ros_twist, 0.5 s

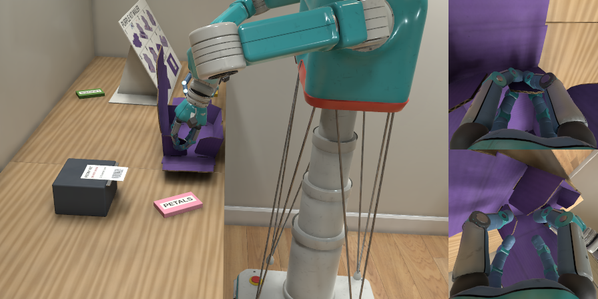R 403 -105 882, 9 76 -65, 9 64 76, 39, tips 0 -26 123, 26 0 123, 0 26 123, -26 0 123. L 427 148 839, 32 4 -95, 62 75 24, 0, tips 0 6 123, 7 0 123, 0 -7 123, -9 0 123. Base. Camera 282 1343 1433, 2 -89 -45, -100 -5 6

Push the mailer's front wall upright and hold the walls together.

right_twist: {linear: {x: 0.000, y: 0.000, z: 0.000}, angular: {x: 0.00, y: 0.00, z: 0.00}}
right_gripper: {position: 0.071}
right_thumb: {thumb_x: 0.000, thumb_y: -0.030, thumb_z: 0.000}
right_index: {index_x: 0.046, index_y: 0.000, index_z: 0.004}
right_middle: {middle_x: 0.000, middle_y: 0.034, middle_z: 0.001}
right_ring: {ring_x: -0.046, ring_y: 0.000, ring_z: 0.004}
left_twist: {linear: {x: 0.000, y: 0.000, z: 0.000}, angular: {x: 0.00, y: 0.00, z: 0.00}}
left_gripper: {position: 0.000}
left_thumb: {thumb_x: 0.000, thumb_y: 0.000, thumb_z: 0.000}
left_index: {index_x: 0.000, index_y: 0.000, index_z: 0.000}
left_middle: {middle_x: 0.000, middle_y: 0.000, middle_z: 0.000}
left_ring: {ring_x: 0.000, ring_y: 0.000, ring_z: 0.000}
cmd_vel: {linear: {x: 0.000, y: 0.000}, angular: {z: 0.000}}
